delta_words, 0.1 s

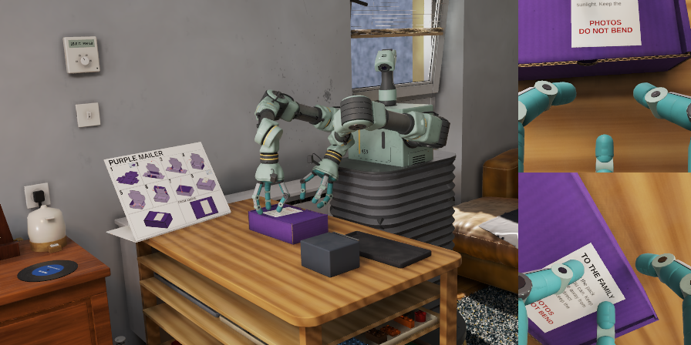R 9 476 1759, -3 100 -3, -92 -2 38, 50, tips 0 -29 146, 34 20 149, -26 17 147. L 158 486 1863, -49 82 -31, -82 -30 49, 59, tips 0 38 147, 33 -18 147, -33 -19 146. Base. Camera 1312, -1 20 98, 100 6 0

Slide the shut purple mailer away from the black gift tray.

R left 4 down 16 near 2 tipnear 1 tipleft 1 close 5t500498500i493496498m499499499 L right 24 down 40 away 2 tipaway 5 ccw 3 tipright 8 open 1t500500500i500500500m500500500 B500500500
